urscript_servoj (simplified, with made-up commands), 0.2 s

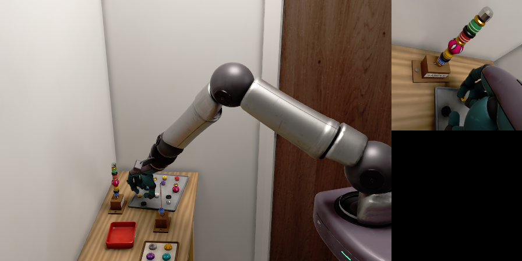R joints 34 63 -24 76 66 13 -46, 497 -496 33, 0 0 -100, 58 -82 0, 13, tips 17 28 107, 17 67 108, 6 44 74, -10 40 66, -21 39 60. Torso joints 769. Base. Camera 655 788 829, -23 -88 -41, -97 26 -2
servoj([0.5981, 1.1076, -0.4207, 1.3267, 1.1604, 0.2237, -0.7951])
rq_move(221)
set_thumb([0.017, 0.028, 0.107])
set_index([0.017, 0.067, 0.108])
set_middle([0.006, 0.044, 0.074])
set_ring([-0.010, 0.040, 0.066])
set_little([-0.021, 0.039, 0.060])
set_torso([0.769])
set_base([0.000, 0.000, 0.0000])

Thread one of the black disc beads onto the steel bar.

servoj([0.6130, 1.1194, -0.3960, 1.3230, 1.1683, 0.2045, -0.8155])
rq_move(222)
set_thumb([0.017, 0.027, 0.107])
set_middle([0.006, 0.044, 0.075])
set_ring([-0.010, 0.040, 0.065])
set_little([-0.022, 0.039, 0.059])
set_base([0.000, 0.000, -0.0001])
